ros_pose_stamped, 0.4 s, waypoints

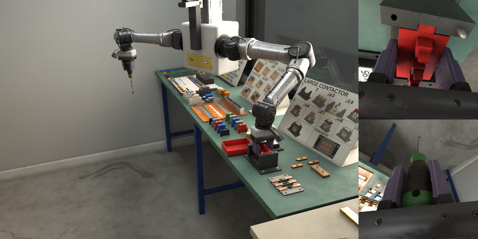R 419 -241 314, 0 0 -100, 49 -87 0, 31. L 305 632 75, 0 0 -100, 92 -40 0, 53. Base. Camera 1296 1376 763, -55 -73 -40, -78 62 -7
right_pose: {position: {x: 0.4188, y: -0.2407, z: 0.3142}, orientation: {x: 0.968, y: 0.251, z: 0.001, w: 0.001}}
right_gripper: {position: 0.0314}
left_pose: {position: {x: 0.3046, y: 0.6321, z: 0.0752}, orientation: {x: -0.835, y: -0.550, z: -0.001, w: 0.001}}
left_gripper: {position: 0.0526}
base: {forward: 0.0000, left: 0.0000, turn_left: 0.000}

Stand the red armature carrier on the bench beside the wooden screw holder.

right_pose: {position: {x: 0.4188, y: -0.2408, z: 0.3148}, orientation: {x: 0.968, y: 0.250, z: 0.001, w: 0.001}}
right_gripper: {position: 0.0000}
left_pose: {position: {x: 0.3046, y: 0.6321, z: 0.0802}, orientation: {x: -0.835, y: -0.550, z: -0.001, w: 0.000}}
left_gripper: {position: 0.0414}
